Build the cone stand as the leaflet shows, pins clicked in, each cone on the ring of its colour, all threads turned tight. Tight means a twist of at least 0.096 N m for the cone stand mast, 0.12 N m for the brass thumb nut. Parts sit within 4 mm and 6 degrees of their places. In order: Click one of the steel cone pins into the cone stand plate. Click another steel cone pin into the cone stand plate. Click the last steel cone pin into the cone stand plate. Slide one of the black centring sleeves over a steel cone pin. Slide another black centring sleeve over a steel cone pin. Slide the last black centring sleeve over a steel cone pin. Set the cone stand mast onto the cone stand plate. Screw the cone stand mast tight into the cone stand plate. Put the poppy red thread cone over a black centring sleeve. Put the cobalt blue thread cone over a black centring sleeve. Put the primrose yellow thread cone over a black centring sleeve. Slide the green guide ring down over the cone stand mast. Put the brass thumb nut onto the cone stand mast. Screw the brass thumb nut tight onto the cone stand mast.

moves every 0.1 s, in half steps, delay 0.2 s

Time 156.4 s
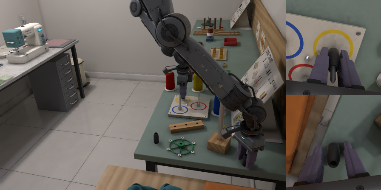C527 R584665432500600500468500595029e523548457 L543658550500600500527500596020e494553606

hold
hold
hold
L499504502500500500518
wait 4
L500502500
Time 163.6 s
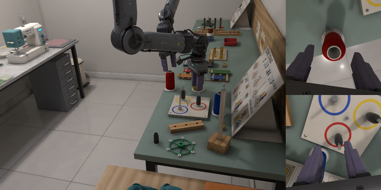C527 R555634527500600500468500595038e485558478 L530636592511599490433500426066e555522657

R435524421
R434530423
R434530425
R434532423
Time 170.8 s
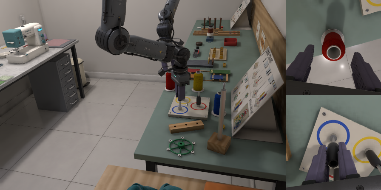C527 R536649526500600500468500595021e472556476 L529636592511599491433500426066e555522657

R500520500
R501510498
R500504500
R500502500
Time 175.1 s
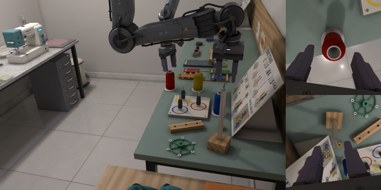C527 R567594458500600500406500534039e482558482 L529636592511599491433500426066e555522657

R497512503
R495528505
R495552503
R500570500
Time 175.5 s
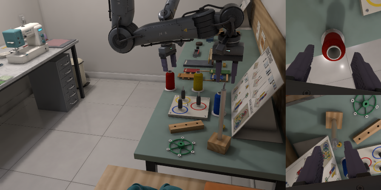C527 R567596458500600500406500533039e482558482 L530636592511599491433500426066e555522657

R500572500
R500562500
R500542500
R500522500
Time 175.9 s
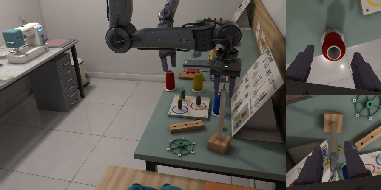C527 R567610458500600500406500533039e480557482 L529636592511599491433500426066e555522657

R500510500
R500506500500500500462
hold
hold
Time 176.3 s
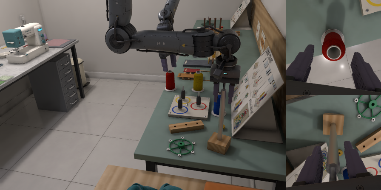C527 R567615458500600500406500533039e479557481 L529636592511599491433500426066e555522657

hold
hold
hold
R500496500
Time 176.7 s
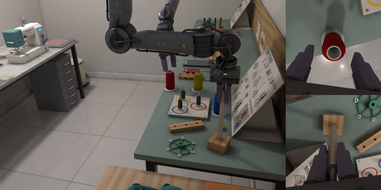C527 R567615458500600500406500533018e479557481 L529636592511599491433500426066e555522657

R500484500
R500468500
R500452500500498500500
R499438502500490500500
R498426514500466500500e502500507
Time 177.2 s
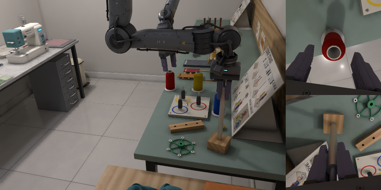C527 R567611458500600500406500533018e479557481 L529636592511599491433500426066e555522657

R494424529500444500500
R486442550500432500500
R481466567500424500500
R477492583500424500500
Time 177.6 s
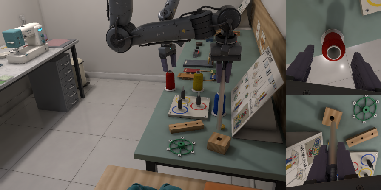C527 R566595463500600500400500503018e480557484 L530636592511599491433500426066e555522657

R476510593500426500500
R474520601502430501500
R473522603502434501500
R471524602502436501500
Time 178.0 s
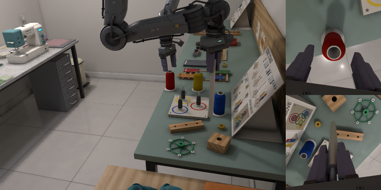C527 R560594482500600499415500448018e473556487 L529636592511599491433500426066e555522657

R472524600500436500500
R474524601500436500500
R474524601502436501500
R474524601502436501500
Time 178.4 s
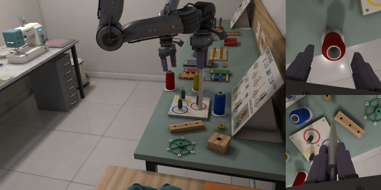C527 R554599504500600499450499413018e469555485 L529636592511599491433500426066e555522657

R474524599500438500500
R478520587500444500500
R481516574502454501500
R488512551502470501500
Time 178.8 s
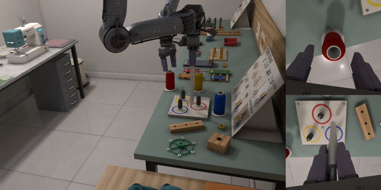C527 R548605526500600499497499400018e473556482 L529636592511599491433500426066e555522657

R494506529500484500500
R496502513499492502500
R498500506
R501500502500498500500
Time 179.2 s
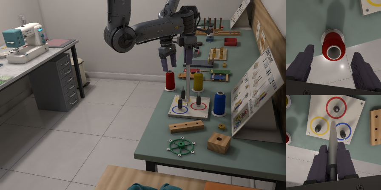C527 R546607536500600500517500402018e477557483 L529636592511599491433500426066e555522657

hold
hold
hold
R498508499
R498518499
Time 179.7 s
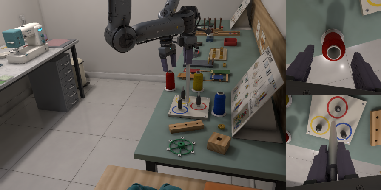C527 R546607536500600500519500402018e478557484 L529636592511599491433500426066e555522657

R499522498
R501520498500504500500
R500512500500514500500
R500502500500528500500
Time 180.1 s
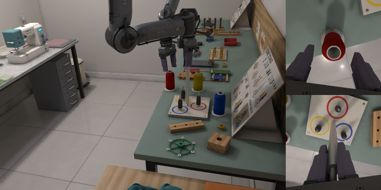C527 R546610536500600500519500402018e479557481 L529636592511599491433500426066e555522657

R500502500500552500500
R500502500500576500500
R500502500500598500500
R500502500500610500500
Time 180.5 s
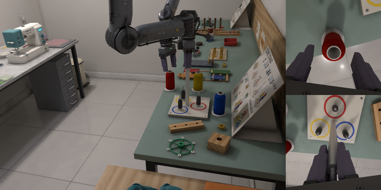C527 R546612536500600500496500400018e480557479 L529636592511599491433500426066e555522657

R500502500500614500500
R500502500500616500500
R498502499500616500500
R498502499500616500500
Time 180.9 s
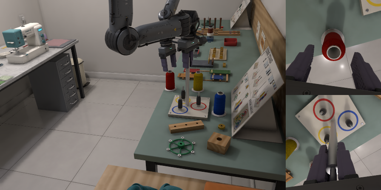C527 R546612536500600500426500433018e480557475 L529636592511599491433500426066e555522657

R499502498500616500500
R499502498500616500500
R498500499500614500500
R496500499500614500500
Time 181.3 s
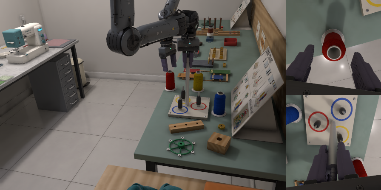C527 R546612536500600500401500515018e482557472 L530636592511599491433500426066e555522657

R496500499500616500500
R496500499500616500500e527500493
R496500499500614500500
R496500499500614500500
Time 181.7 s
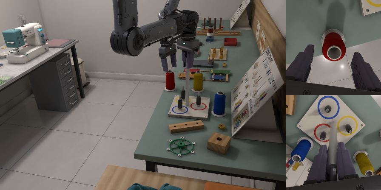C527 R546612536500600500448500586018e486557470 L530636592511599491433500426066e555522657

R496500501500614500500
R496500501500614500500
R496500501500614500500
R496500501500616500500
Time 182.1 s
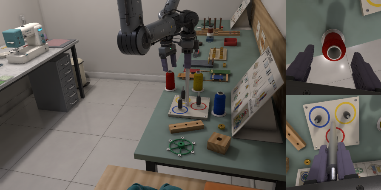C527 R546612536500600500532500595018e492557469 L530636592511599491433500426066e555522657

R496500501500616500500
R498500501500614500500e521498506
R498500501500614500500e508500502
R498500501500614500500e500502500
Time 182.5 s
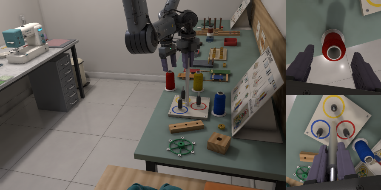C527 R546612536500600500594500535018e498557470 L530636592511599491433500426066e555522657

R498500501500614500500e498502501
R498500501500612500500e499500502
R498500501500602500500
R499500502500588500500e504500501
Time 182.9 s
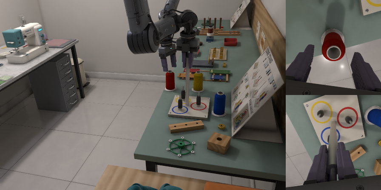C527 R546612536500600500587500451018e499557470 L530636592511599491433500426066e555522657

R499500502500564500500
R498500499500540500500
R500500500500520500500
hold
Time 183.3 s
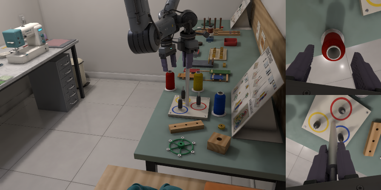C527 R546612536500600500539500408018e500557470 L529636592511599490433500426066e555522657

hold
R500500500500496500512
R500500500500492500500
R498500499500484500500
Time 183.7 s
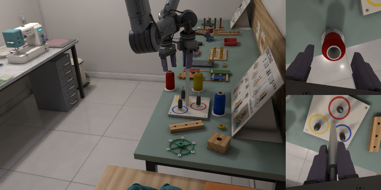C527 R546612536500600500531500405018e500557470 L529636592511599491433500426066e555522657

R500500500500470500500
R500500500500446500500
R500500500500424500500
R500500500500404500500
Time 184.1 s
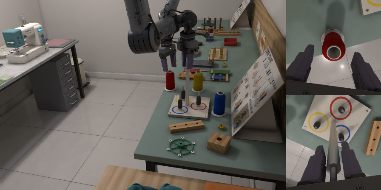C527 R545612536500600500544500410030e499557470 L529636592511599491433500426066e555522657

R502500501502390501500
R500500500502386501500
R500500500500384500500
R500500500500384500500
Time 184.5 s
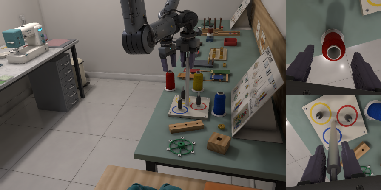C527 R546612536500600500592500460030e494557470 L530636592511599491433500426066e555522657

R500500500502384501500
R500500500502386501500
R500500500500386500500
R500500500500384500500
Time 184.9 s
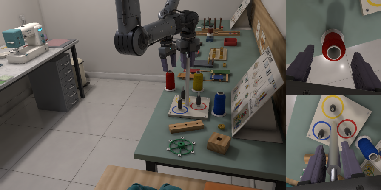C527 R546612536500600500589500546030e488557469 L529636592511599491433500426066e555522657

R500500500500384500500
R500500500502384501500
R500500500502384501500
R500500500500384500500
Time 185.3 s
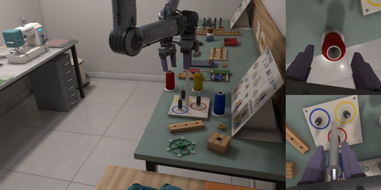C527 R546612536500600499521501598030e484557470 L529636592511599491433500426066e555522657

R500500500500386500500
R500500500500386500500
R499500502500384500500
R500500500500384500500
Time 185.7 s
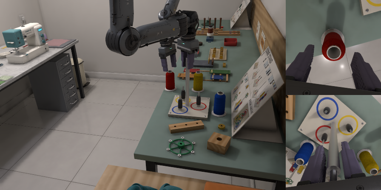C527 R546612536500600500438500578030e481557473 L530636592511599491433500426066e555522657

R500500500500386500500
R500500500500384500500
R500500500500384500500
R500500500500384500500
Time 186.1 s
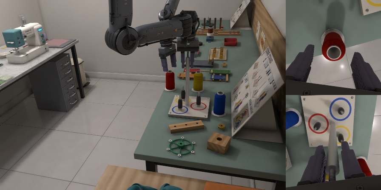C527 R546612536500600500400500501030e480557477 L529636592511599491433500426066e555522657

R500500500500384500500
R500500500499384502500
R500500500499386502500
R500500500500386500500
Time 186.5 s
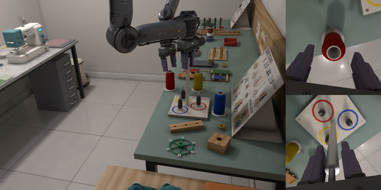C527 R546612536500600500436500423030e480557483 L529636592511599491433500426066e555522657

R500500500500386500500e503500511
R500498500500396500500e501500498
R501500498500412500471e499500496
R500500500500436500500
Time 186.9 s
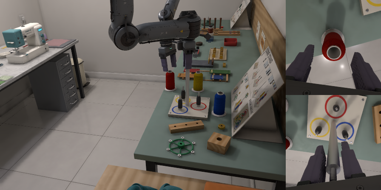C527 R546612536500600500519500402030e480557489 L530636592511599491433500426066e555523657

R500500500500462500500e499502496
R499500502500494500500
R500500500500524500500
R502498501500554500500
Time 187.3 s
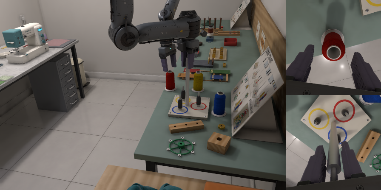C527 R545612536500600500564500423030e480557489 L529636592511599491433500426066e555523657

R499500502501578498500
R500500500501598498500
R502500501500610500500
R500500500500614500500
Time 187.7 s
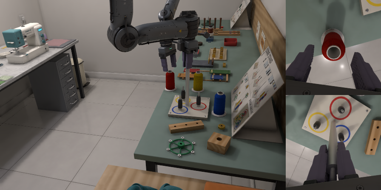C527 R545612536500600500532500405018e480557485 L529636592511599491433500426066e555522657

R500500500500616500500
R500500500498618499500
R501500498498616499500
R501500498498616499500
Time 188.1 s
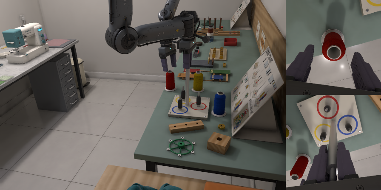C527 R546612536500600500448500414018e479557479 L530636592511599491433500426066e555522657

R499500498498616499500
R499500498498616499500
R499500498498614499500
R497500497499614502500
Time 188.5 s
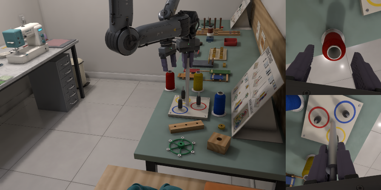C527 R546612537500600500401500487018e480558474 L530636592511599491433500426066e555522657

R497500497499616502500
R497500497499616502500
R497500497499616502500
R494500498499616502500
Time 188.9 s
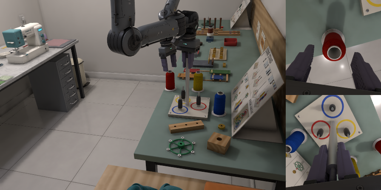C527 R546612536500600500427500569018e483558471 L530636592511599491433500426066e555523657

R494500498499616502500
R494500498499614502500
R494500500499616502500
R496500501499616502500
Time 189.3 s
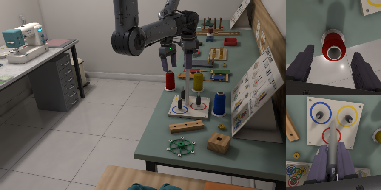C527 R546612536500600500508500600018e487558469 L530636592511599491433500426066e555523657

R496500501499614502500
R496500501500614500500
R495500503500616500500
R497500503500616500500
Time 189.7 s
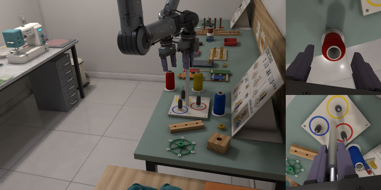C527 R546612536500600500582500557018e492557469 L530636592511599491433500426066e555523657

R497500503500616500500
R497500503500616500500e515498504
R499500502500614500500e506500502
R499500502500602500500e502500501
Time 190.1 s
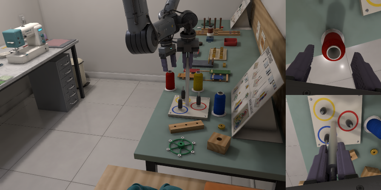C527 R546612536500600500596500472018e498557470 L530636592511599491433500426066e555523657

R499500502500588500512
R499500502500564500500e504498501
R500498500500540500500
R500498500500520500500
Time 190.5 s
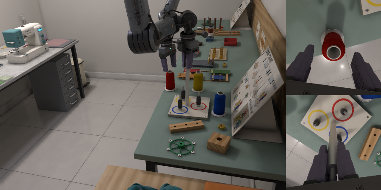C527 R545612536500600500548500412018e500557471 L529636592511599491433500426066e555523657

R502500501
hold
hold
hold
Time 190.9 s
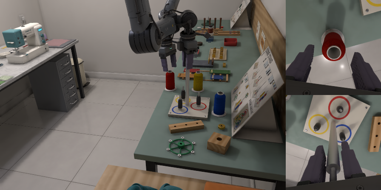C527 R546612536500600500531500405030e500557471 L530636592511599491433500426066e555522657

hold
R500500500500486500500
R500500500500470500500
R500500500500446500500
R501500498500422500500
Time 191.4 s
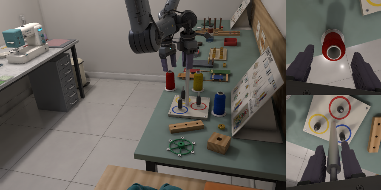C527 R546612536500600500535500406030e500557471 L529636592511599491433500426066e555523657

R500500500500402500500
R500500500502390501500
R500500500502386501500
R500500500500384500500
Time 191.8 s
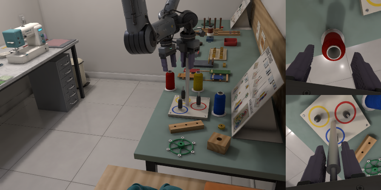C527 R546612536500600499580500440030e496557470 L529636592511599490433500426066e555522657

R500500500500384500500
R500500500502384501500
R500500500502384501500
R500500500500384500500
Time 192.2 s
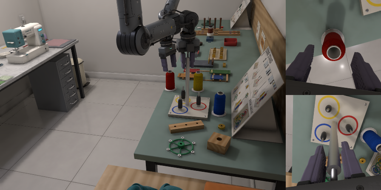C527 R546612536500600499597500523030e490558469 L530636592511599491433500426066e555522657

R500500500500384500500
R500500500502384501500
R499500502502386501500
R500500500500384500500
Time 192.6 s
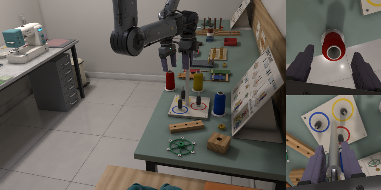C527 R546612536500600499543501590030e485557470 L530636592511599491433500426066e555522657

R500500500500384500500
R500500500500384500500
R500500500500384500500
R500500500500386500500
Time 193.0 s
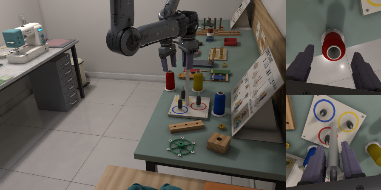C527 R546612536500600500457500590030e481557472 L530636592511599491433500426066e555522657

R500500500500386500500
R500500500500384500500
R500500500500384500500
R500500500500384500500
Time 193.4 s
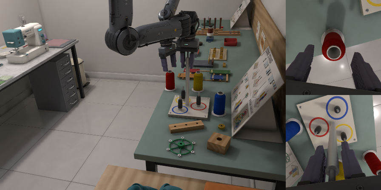C527 R546612536500600500403500524030e480558476 L529636592511599491433500426066e555523657

R500498500500384500500
R500500500500384500500e503498540
R500500500499384502500
R501500502500384500500
